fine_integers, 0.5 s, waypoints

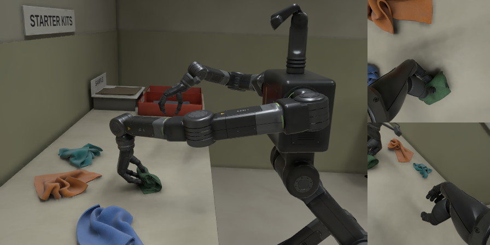R 455 -311 202, 9 1 -100, 99 15 9, 40, tips 15 19 124, 21 74 125, 4 74 125, -13 75 122, -28 77 109. L 551 33 38, -68 -18 -71, -69 -18 70, 9, tips 15 -26 126, 21 -50 125, 4 -51 126, -13 -50 123, -28 -50 110. Base. Camera 408 1170 602, -1 -96 -29, -100 0 4
45481,-31141,20201,20118,23333,982,3969,1515,1939,12399,2069,7383,12510,407,7434,12499,-1275,7489,12165,-2759,7727,10874,55095,3263,3779,19441,-15043,-6160,920,1457,-2618,12629,2073,-4952,12526,437,-5125,12577,-1271,-4967,12264,-2823,-5033,10977,0,0,0

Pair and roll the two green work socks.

45472,-31085,20267,20111,23325,989,3980,1524,1923,12400,2065,7437,12482,411,7400,12470,-1272,7494,12162,-2753,7732,10871,55779,3435,3767,20830,-15964,-4979,6203,1480,-826,12409,2119,-8539,12480,356,-8418,12556,-1219,-8477,12124,-2780,-8697,10931,5,8,9
